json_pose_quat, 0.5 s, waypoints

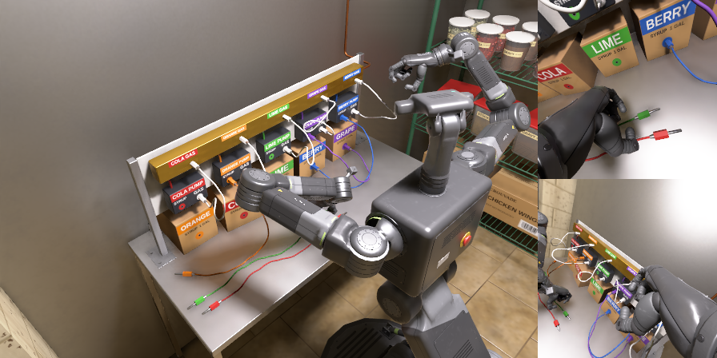R 337 -312 456, 20 43 -88, 78 47 41, 19, tips 16 23 106, 17 70 108, 6 44 74, -10 40 66, -22 39 59. L 370 -14 70, 0 -26 -97, -98 -18 5, 18, tips 17 -24 106, 17 -70 108, 6 -43 74, -10 -40 66, -21 -39 59. Base. Camera -347 760 1103, 61 -46 -64, -64 -77 -6
{"right": {"position": [0.337, -0.312, 0.456], "rotation": [0.011, -0.455, -0.856, -0.245], "gripper": 0.019, "thumb": [0.016, 0.023, 0.106], "index": [0.017, 0.070, 0.108], "middle": [0.006, 0.044, 0.074], "ring": [-0.010, 0.040, 0.066], "little": [-0.022, 0.039, 0.059]}, "left": {"position": [0.370, -0.014, 0.070], "rotation": [0.101, 0.765, -0.631, 0.082], "gripper": 0.018, "thumb": [0.017, -0.024, 0.106], "index": [0.017, -0.070, 0.108], "middle": [0.006, -0.043, 0.074], "ring": [-0.010, -0.040, 0.066], "little": [-0.021, -0.039, 0.059]}, "base": [0.000, 0.000, 0.000]}

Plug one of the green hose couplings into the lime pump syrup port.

{"right": {"position": [0.337, -0.312, 0.457], "rotation": [0.010, -0.455, -0.856, -0.245], "thumb": [0.017, 0.023, 0.107], "index": [0.017, 0.071, 0.108], "middle": [0.007, 0.043, 0.074], "ring": [-0.010, 0.040, 0.065]}, "left": {"position": [0.380, -0.028, 0.042], "rotation": [0.077, 0.750, -0.651, 0.091]}}
